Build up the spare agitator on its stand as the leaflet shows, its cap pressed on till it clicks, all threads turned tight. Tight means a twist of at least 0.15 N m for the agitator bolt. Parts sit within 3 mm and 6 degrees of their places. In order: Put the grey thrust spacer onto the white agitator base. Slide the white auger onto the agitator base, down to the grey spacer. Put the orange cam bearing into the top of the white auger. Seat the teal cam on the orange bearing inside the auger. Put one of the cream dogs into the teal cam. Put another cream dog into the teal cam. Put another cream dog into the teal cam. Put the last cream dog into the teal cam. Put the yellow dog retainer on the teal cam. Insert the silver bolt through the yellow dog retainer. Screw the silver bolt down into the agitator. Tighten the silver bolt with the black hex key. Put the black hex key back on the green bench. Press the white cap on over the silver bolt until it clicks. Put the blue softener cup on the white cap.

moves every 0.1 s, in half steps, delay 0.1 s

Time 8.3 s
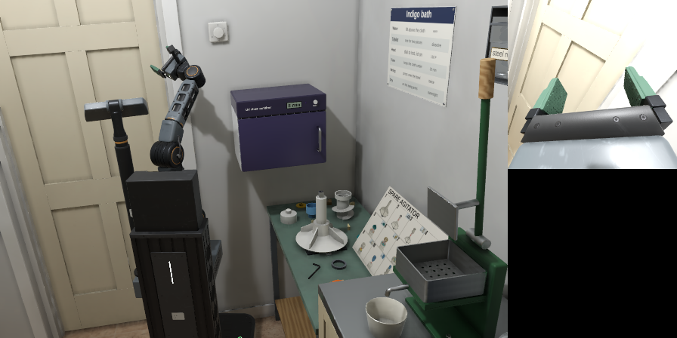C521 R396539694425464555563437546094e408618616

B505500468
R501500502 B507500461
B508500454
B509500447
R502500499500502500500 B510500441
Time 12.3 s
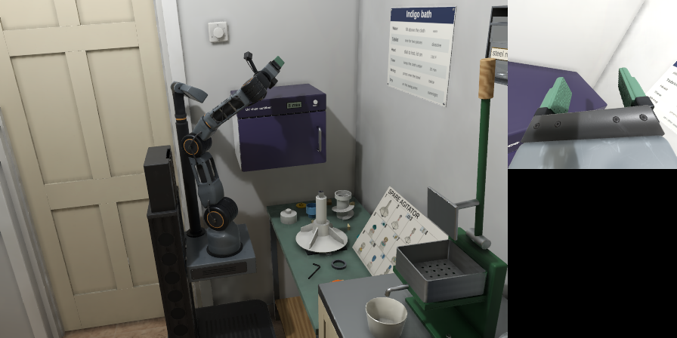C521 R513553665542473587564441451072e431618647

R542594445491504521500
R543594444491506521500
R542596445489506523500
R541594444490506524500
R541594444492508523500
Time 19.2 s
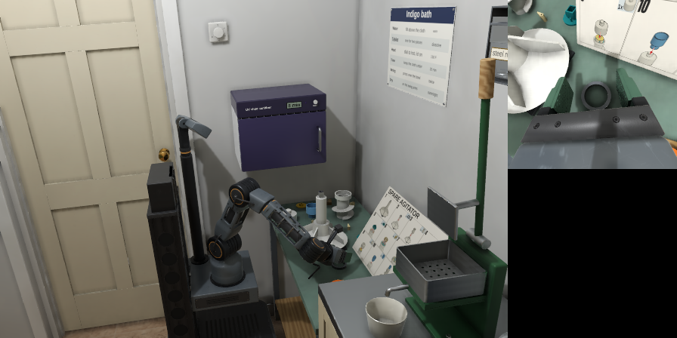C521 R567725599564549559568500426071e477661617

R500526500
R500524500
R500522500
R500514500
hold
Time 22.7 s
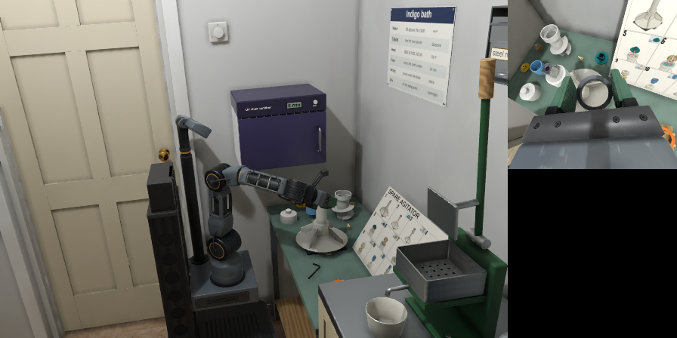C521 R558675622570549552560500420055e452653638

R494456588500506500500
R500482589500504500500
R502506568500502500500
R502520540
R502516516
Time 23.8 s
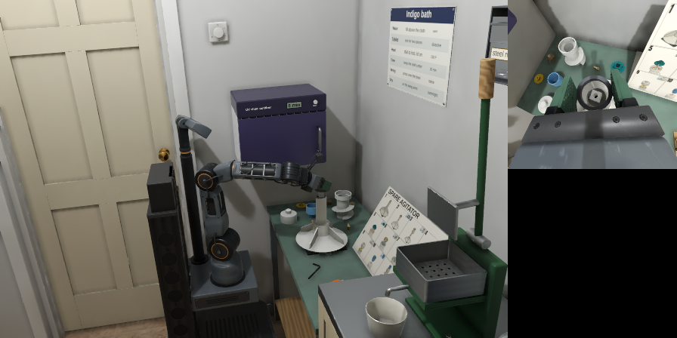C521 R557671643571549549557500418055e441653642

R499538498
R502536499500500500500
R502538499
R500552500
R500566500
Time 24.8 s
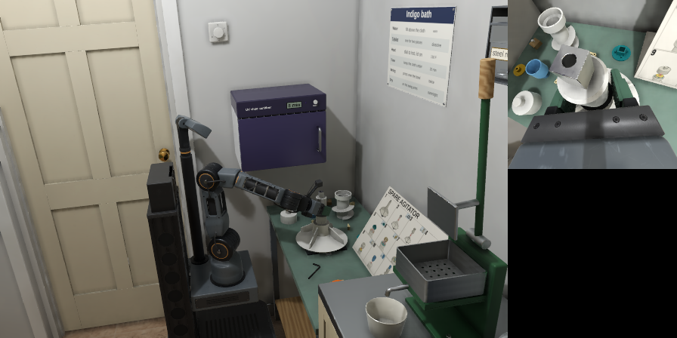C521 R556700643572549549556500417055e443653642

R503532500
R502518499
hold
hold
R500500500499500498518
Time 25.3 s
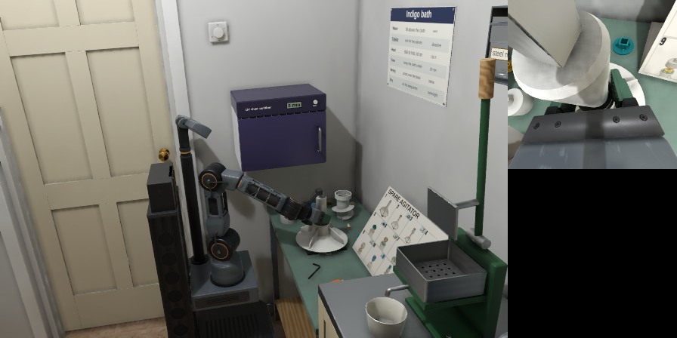C521 R556707643572549549556500417055e445653641

hold
hold
hold
hold
hold
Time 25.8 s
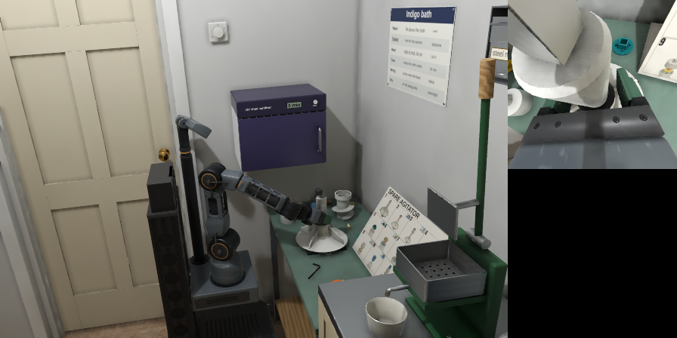C521 R556707643572549549556499417073e445653641

hold
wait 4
R486496491500500500521
R470490479
R460486472
R459482470
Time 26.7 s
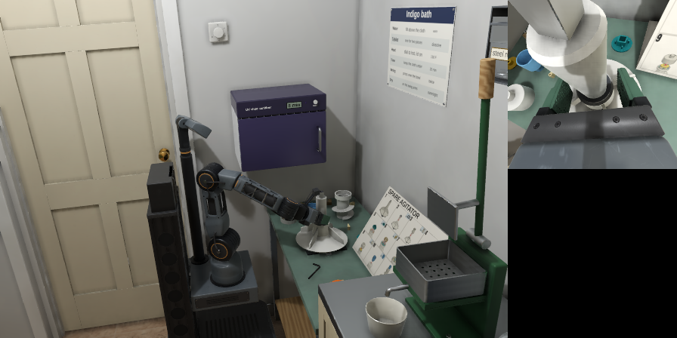C521 R552706640572549549556499417075e442653642

R467462475501498502500
R480438482500496503500
R504416499498496504500
R529404516497494502500
R546408536497492502500
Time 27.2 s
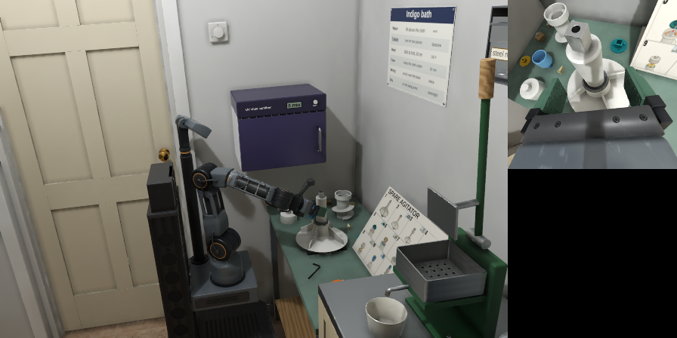C521 R548691636570550550558500419094e437654645

R552416549496492505500
R556430563496492505500
R560444573496492505500
R566466581495490506500
R573486583495490506500
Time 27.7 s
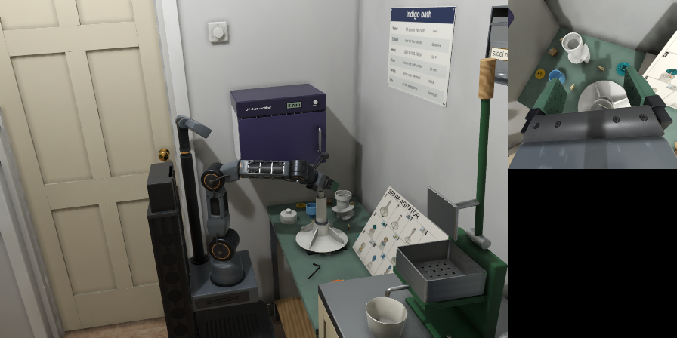C521 R563671652564556554565500424094e447653640

R576514578495486506500
R576536571494484505500
R569556568497484502500
R558564574500488500500
R543564583505490496500
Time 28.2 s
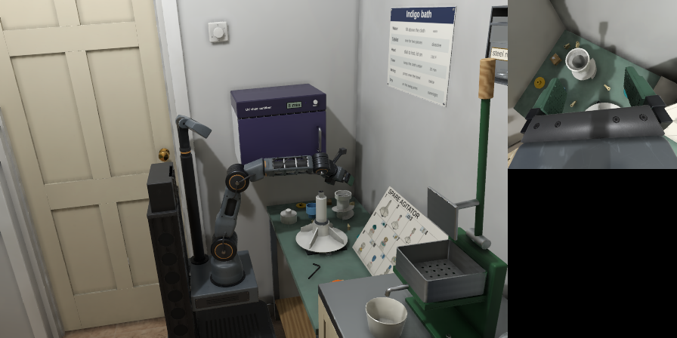C521 R582679672553561558574500433094e469655640

R528562591508494494500
R518560590509496491500
R513558582507498493500
R508550559506498495500
R503542535
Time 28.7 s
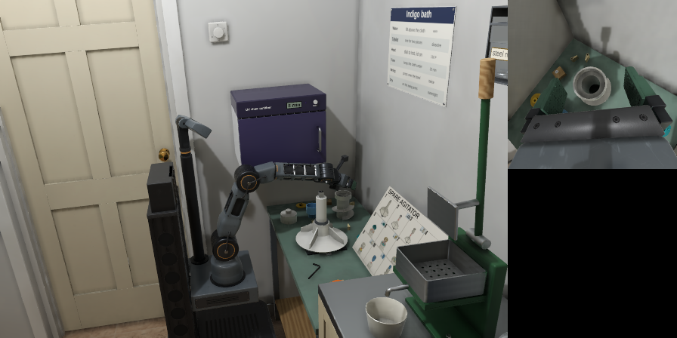C521 R588694694554556564577500436094e478659645

R501524512
R500508503
hold
hold
R503514508
R505528514
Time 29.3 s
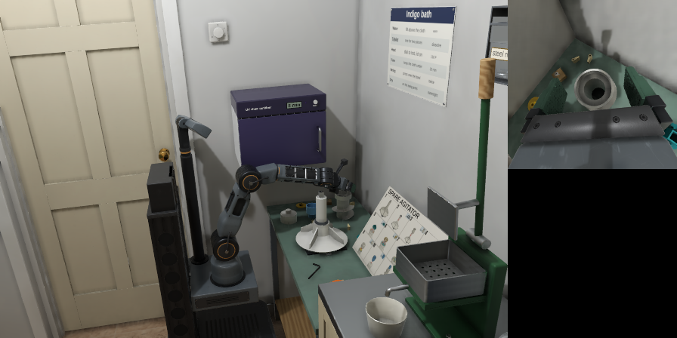C521 R588698697554555564577500436094e480659646

R506536515
R504534509
R504530505502500499500
R501524502
R500512500
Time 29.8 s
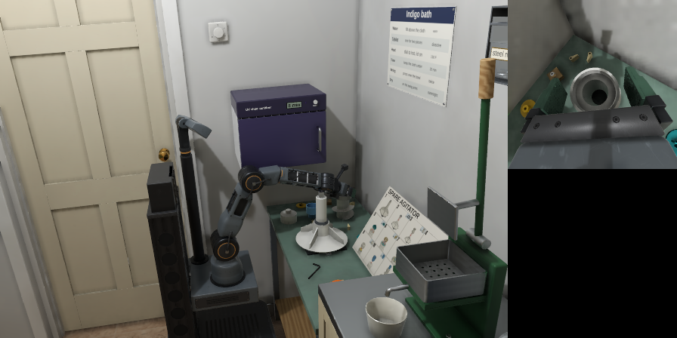C521 R589706700554554565577500436094e483661648

hold
hold
R500500500500500500472
hold
hold
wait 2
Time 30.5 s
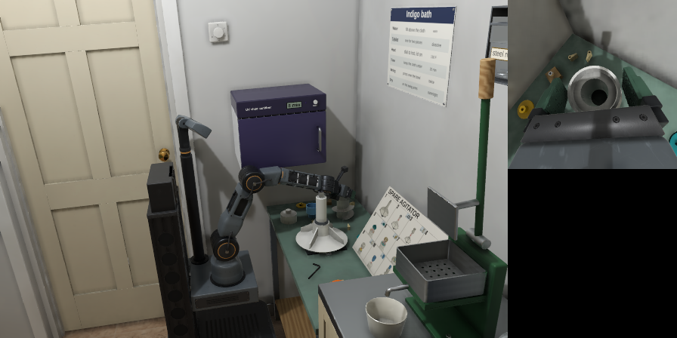C521 R589708700554554565577500436084e483661648

hold
hold
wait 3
R500478497
R505456489498500501500
R515432469497498502500
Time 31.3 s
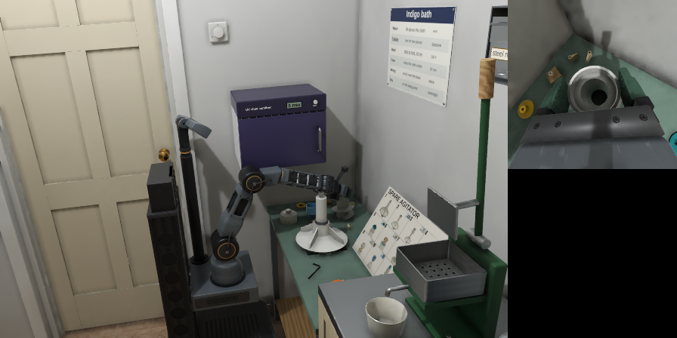C521 R589707700554554565577500436077e483661648

R527426448497498502500
R534426428497498502500
R537432419495498504500
R540438412494500505500
R537438411495500504500
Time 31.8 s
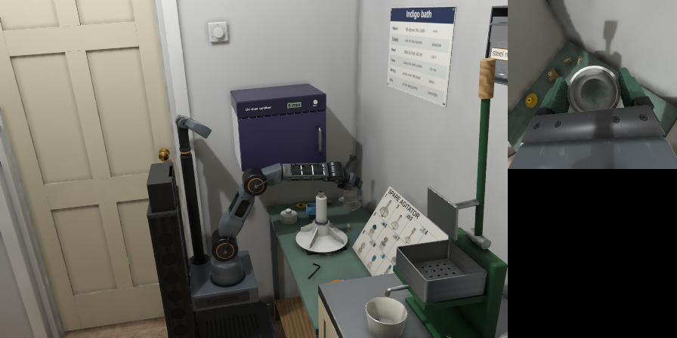C521 R596688685551557564578500438077e487663644

R524434411497504502500
R508430413498508501500
R479422424500516497500
R456422436504524495500
R436416450505526494500
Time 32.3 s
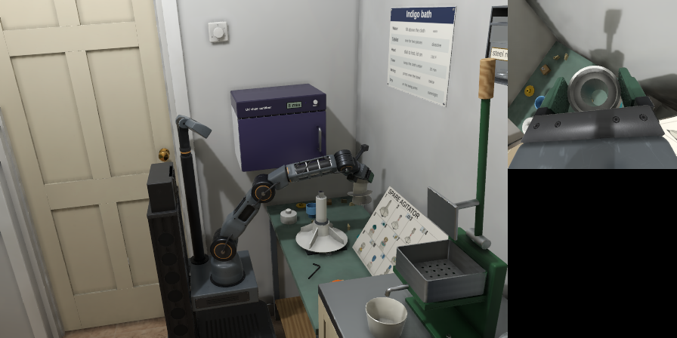C521 R600670663553560560575500433077e493666637

R431420459507526493500
R425422465506528491500
R419426467506528491500
R414436466504530495500
R407448464502530499500
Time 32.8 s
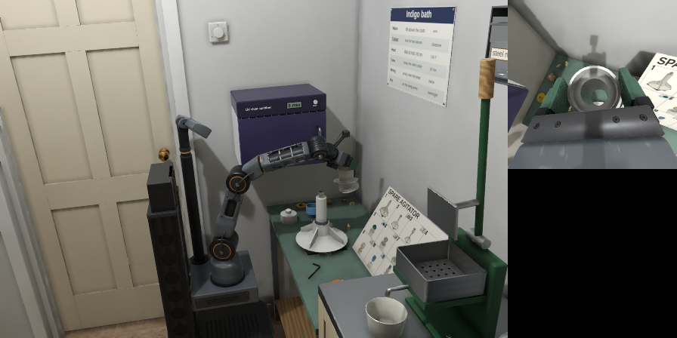C521 R581650652571552547556500417077e469655637

R403468464498530501500
R408488465496528505500
R432508475497520507500
R462522485498510504500
R488522494500504503500
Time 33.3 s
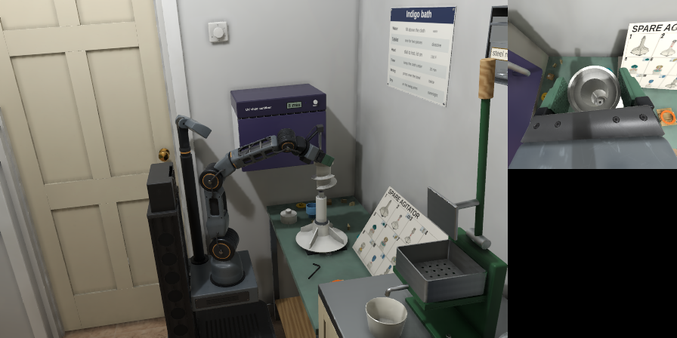C521 R558643643580553528533500406077e444653640

R497508500
hold
hold
R500514500
R500530500
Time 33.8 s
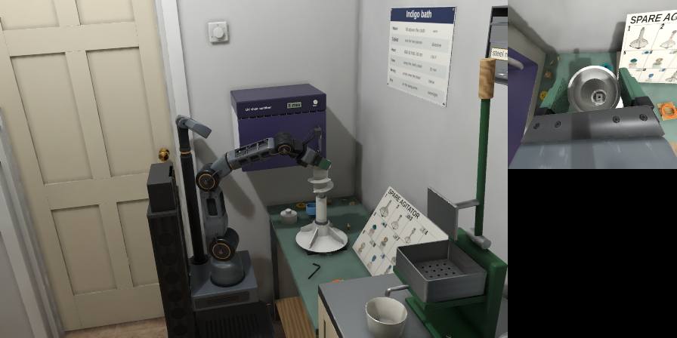C521 R557646642580554527532500405077e441653641

R500536500
R502536499
R500536500
R500536500
R500546500
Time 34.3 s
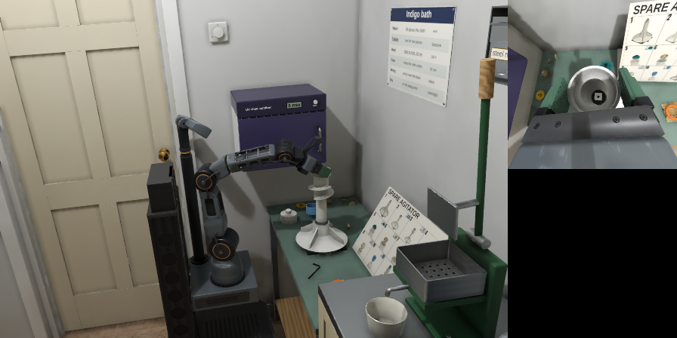C521 R557654642580554527532500405077e438654641

R500560500
R500568500
R500570500
R500564500
R498552501
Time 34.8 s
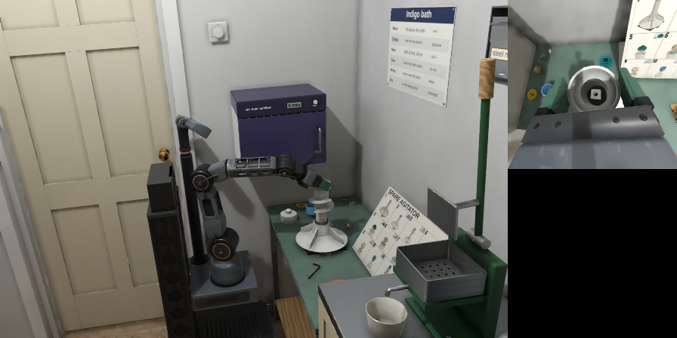C521 R557670642580554526531500405077e435654642

R500540500
R500530500
R499516498
hold
hold
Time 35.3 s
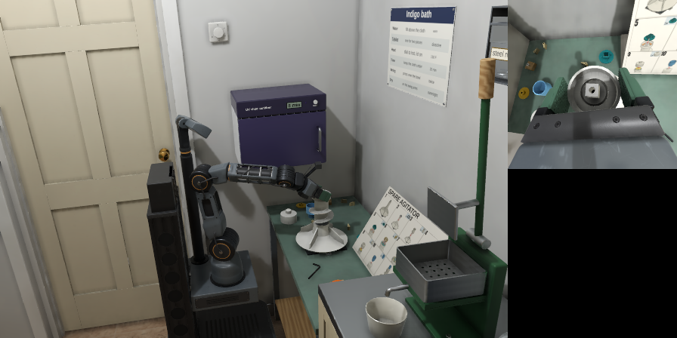C521 R557680642580554526531500405077e434654642

hold
R500500500500500500516
hold
hold
hold
hold
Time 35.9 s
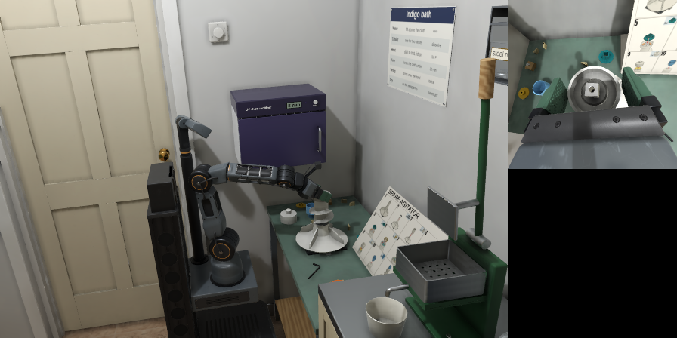C521 R557680642580554526531500405092e434654642

hold
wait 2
R490486497500500500485
R483470493500502497500
R483454483503504493500
R496450471505508489500
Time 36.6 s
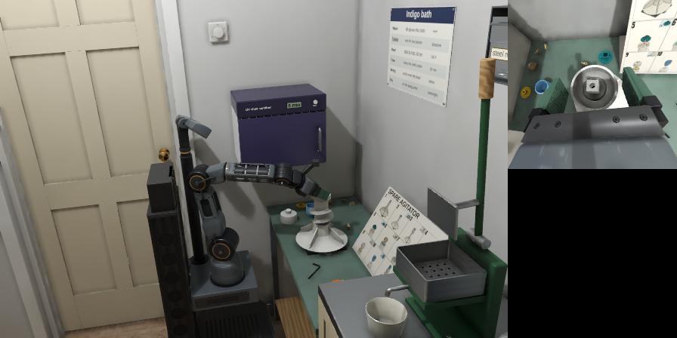C521 R554676641581553526530500405084e432655643

R520456456507516483500
R543470447509522479500
R553488437511526477500
R552498433509528479500
R548512426510532483500
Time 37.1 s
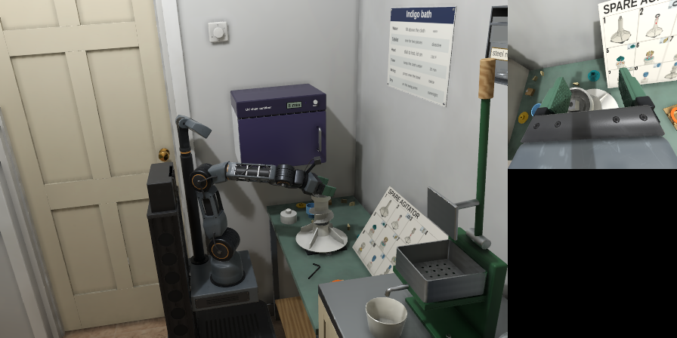C521 R562668627592537514514504401078e435654644

R544526424511534487500
R536542420509536491500
R530552419506536495500
R521556420506536498500
R514558421506538501500
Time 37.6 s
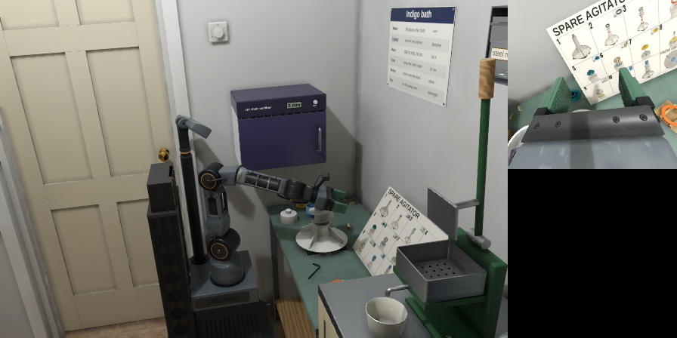C521 R572677607595529487483511402078e445653641

R507558424505538504500
R502558427504536505500
R496556429503536508500
R490556431504536509500
R483554436504536512500
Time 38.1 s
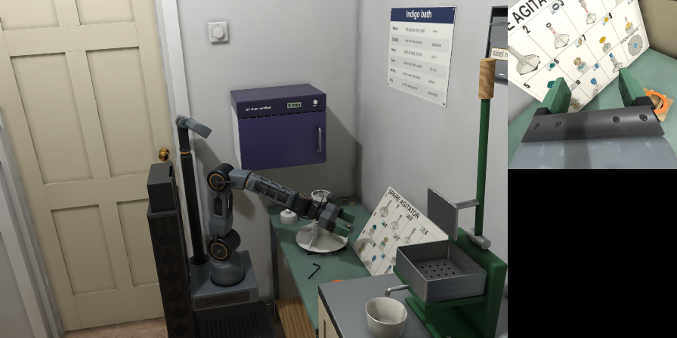C521 R572692587584534458451513414078e454653638

R478552439504536512500
R475550442505534514500
R471550442505534516500
R466550446505534516500
R462550451505532516500
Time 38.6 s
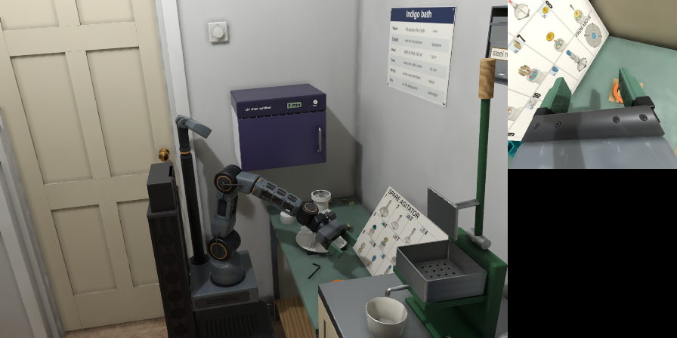C521 R566706571561547436425508434078e461654634

R461550457506530518500
R463552463506526518500
R472548476504518512500
R482538486503512508500
R492522496
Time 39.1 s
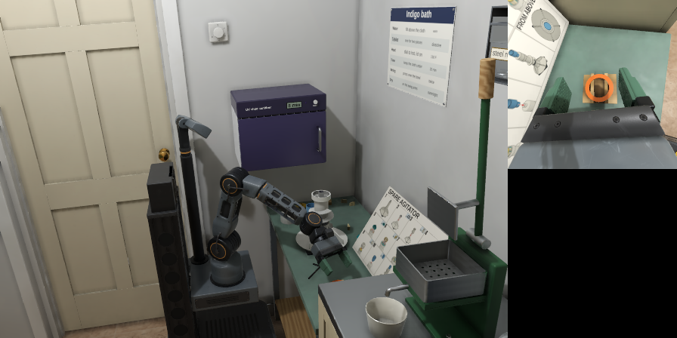C521 R557719562539556427412499452078e467655631

hold
hold
hold
R504512492
R508526484
R508536484
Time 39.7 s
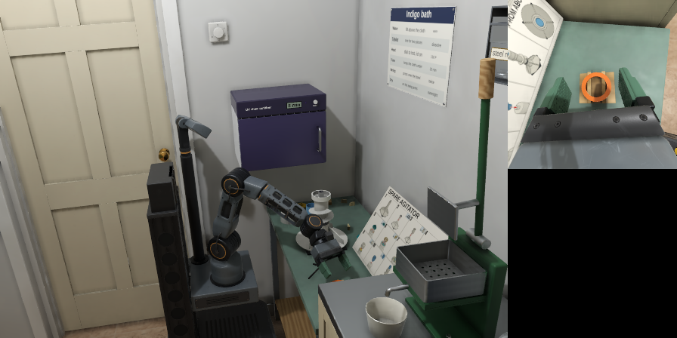C521 R556721561537557427411499454078e469656630

R505534489
R503530493
R502524496
R500514500
hold
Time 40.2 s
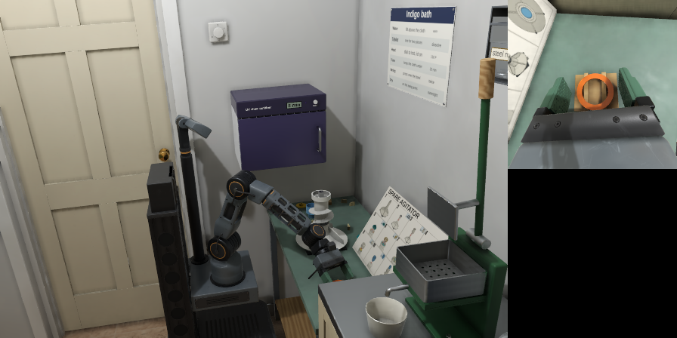C521 R558729559537557427411498454078e474658627

hold
hold
R500498500500500500480
hold
hold
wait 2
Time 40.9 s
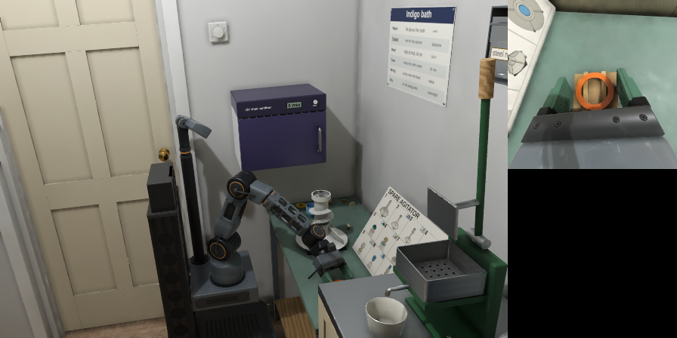C521 R558730559537557427411499454067e474658627

hold
hold
R500500500500500500496
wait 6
R500482500
R501460504500498500500
R498434518499494498500
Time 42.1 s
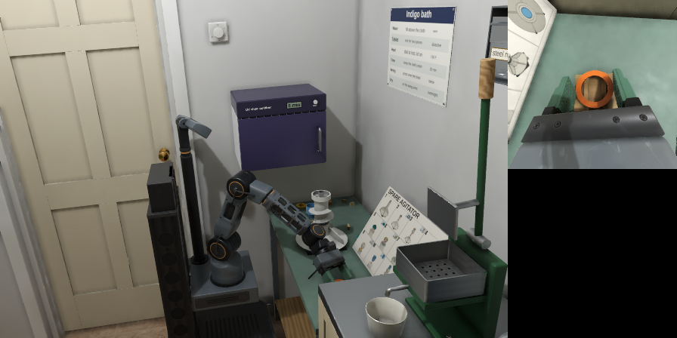C521 R558727559537557427412498453061e474658627

R497420534499490498500
R498416556500484500500
R500422572500478500500
R499426580499474498500
R497426581499474498500
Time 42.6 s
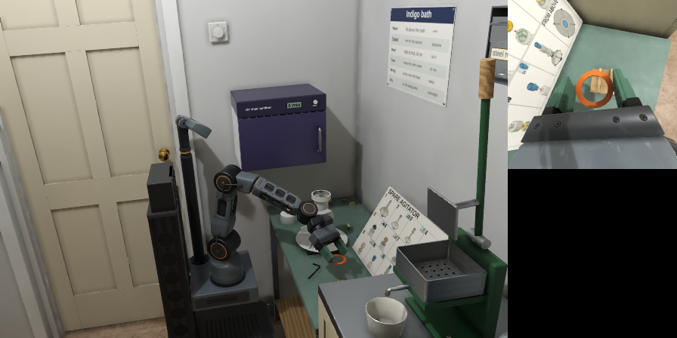C521 R557708572548556433419499441061e461654635

R497426581500474500500
R499426580500474500500
R499426580500474500500
R500426582500474500500
R498426583500472500500
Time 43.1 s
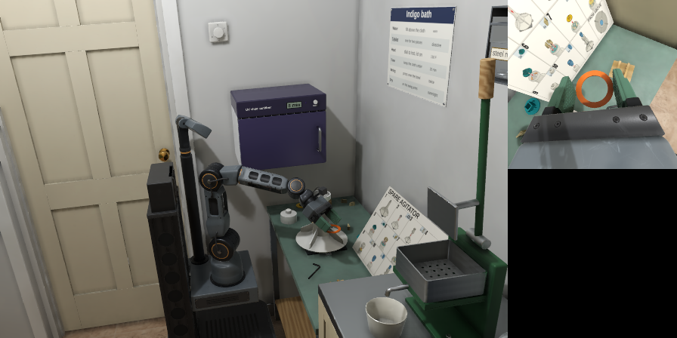C521 R557688593563556446435499424061e445653641

R499428584500472500500
R499434587501472502500
R500442592501472502500
R497454598501472502500
R495470605501472502500
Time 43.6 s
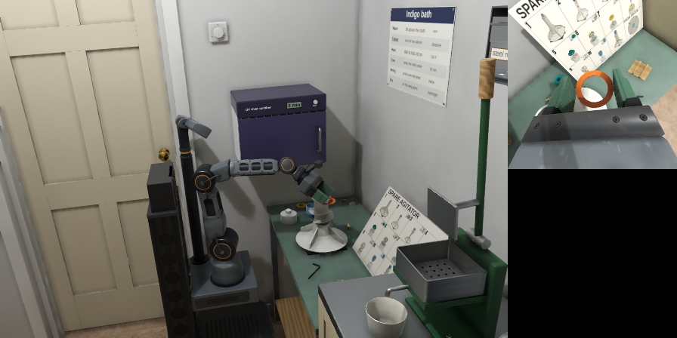C521 R556671617574557464457499410061e437654641

R493488603501474502500
R492504595501476502500
R495518568501484502500
R499524540502490499500
R502520516
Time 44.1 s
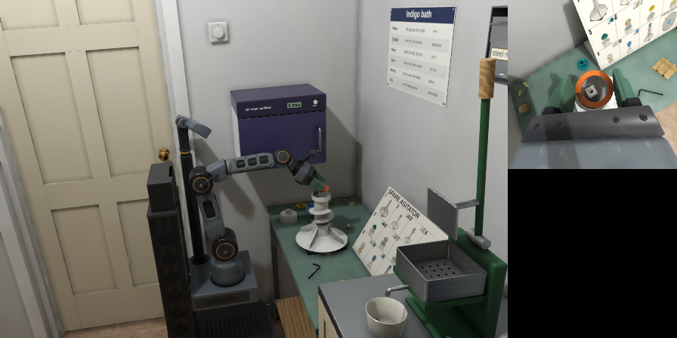C521 R554670639579558479475499403061e433655637

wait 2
R500500500
R500502500
R501510502498500501500
R501516502
R500518500
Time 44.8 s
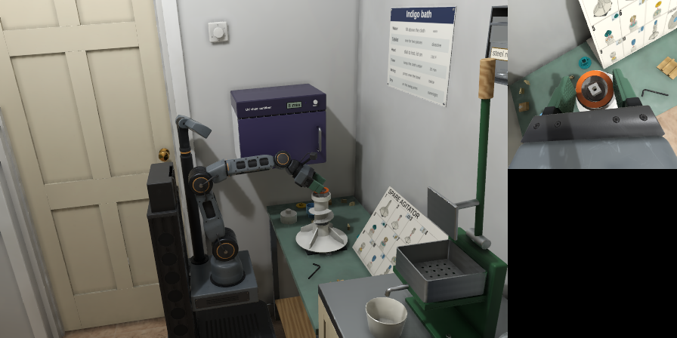C521 R554673640579558480476499403061e432655637

R500516500
R502510499
hold
hold
hold
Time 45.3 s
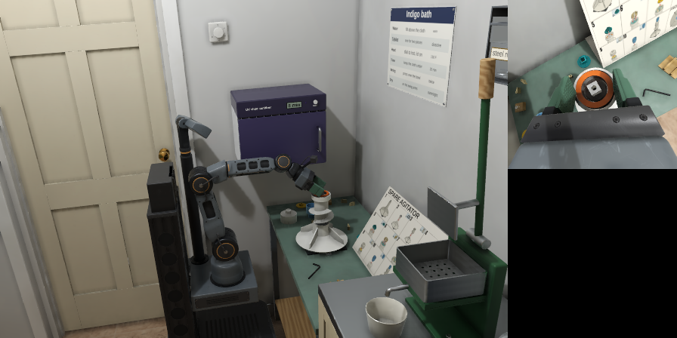C521 R554676640579558480476499403061e432655637

R500500500500500500514
hold
hold
hold
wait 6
R500482500500500500467
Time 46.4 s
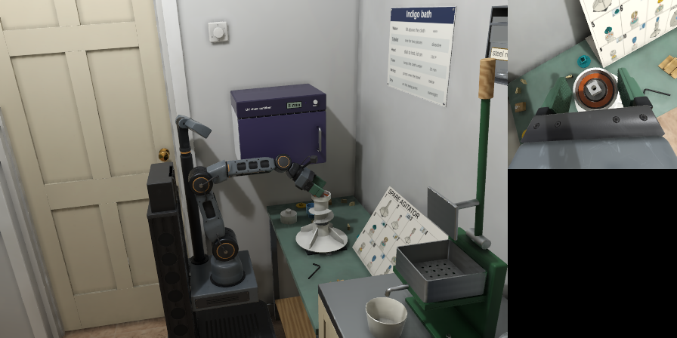C521 R554676640579558480476499403075e432655637

R501462494500502500500
R508450477500512503500
R518452457501522504500
R523466444503530508500
R524482438504534509500
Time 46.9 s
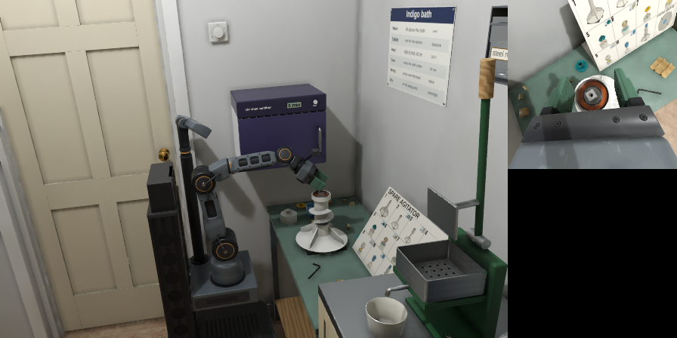C521 R556667636576559474469498405060e436654638

R524494438507534513500
R522498442508534514500
R520502446509534516500
R520502449511532515500
R521500448513530515500
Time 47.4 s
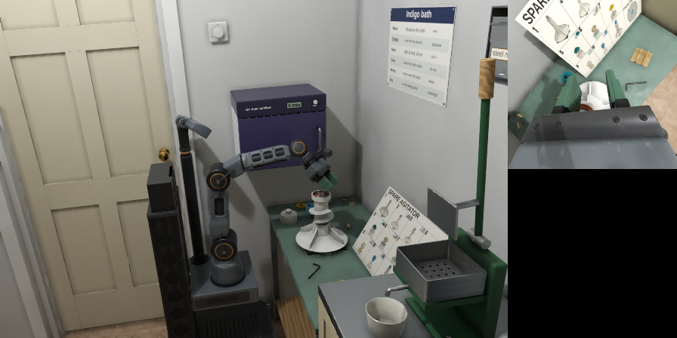C521 R562665621558570457442498419042e453653640

R521498450515530517500
R522500455516530515500
R525502462515530514500
R532514477515532511500
R540532498513532508500
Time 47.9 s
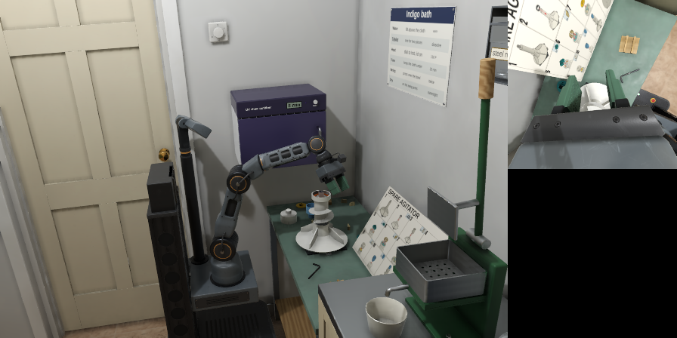C521 R568664609534582455422498438042e474657637

R545554522504530502500
R550568543493528497500
R550576555486522495500
R547578558484518492500
R543576560481516491500
